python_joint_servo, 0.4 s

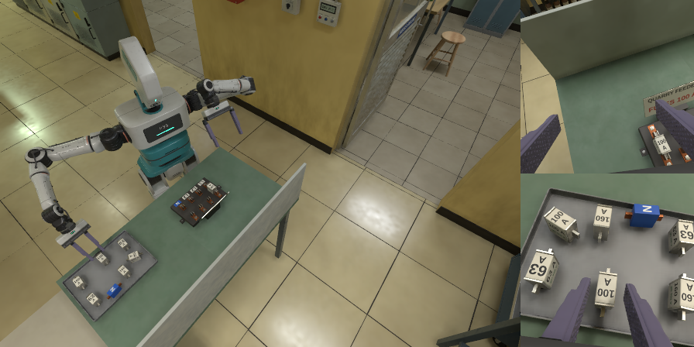R joints 81 108 -92 101 -73 47 -29, 405 -562 82, 54 14 -83, 25 -97 0, 46. L joints 116 50 -66 123 -89 106 71, 433 201 372, 61 0 -79, 0 -100 0, 128. Torso joints 398. Base. Camera 1267 -316 1358, -46 40 -79, 64 77 2
right.servo_j([1.410, 1.882, -1.609, 1.764, -1.279, 0.828, -0.504])
right.gripper.move(0.046)
left.servo_j([2.018, 0.876, -1.157, 2.147, -1.551, 1.852, 1.240])
left.gripper.move(0.128)
torso.move(0.398)
base.move(0.000, 0.000, 0.000)

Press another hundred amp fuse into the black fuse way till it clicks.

right.servo_j([1.402, 1.870, -1.621, 1.759, -1.285, 0.807, -0.500])
